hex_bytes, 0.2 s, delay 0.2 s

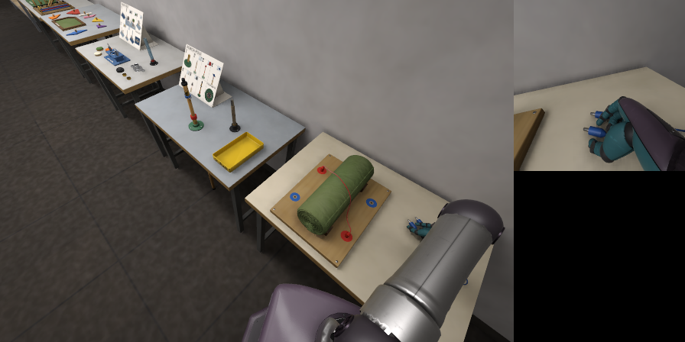R 676 883 391, -22 71 67, 95 0 32, 15, tips 16 26 124, 15 69 126, 6 44 74, -10 41 66, -21 39 59. Base. Camera 896, 0 79 62, 100 0 0

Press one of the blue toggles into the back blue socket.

7E97FD813800800800E828018288018017DB800800800800800800800800800800800800800
